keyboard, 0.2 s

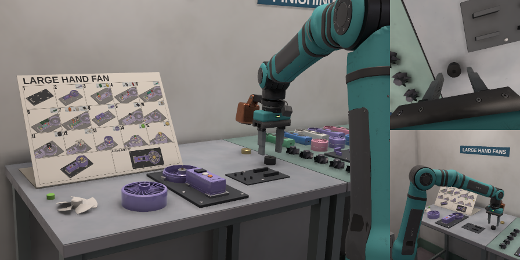R 236 329 1339, 0 100 0, -85 0 -53, 56. Camera 373, 0 20 98, 100 -2 0

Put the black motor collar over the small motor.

> d1 f9 w1 x12
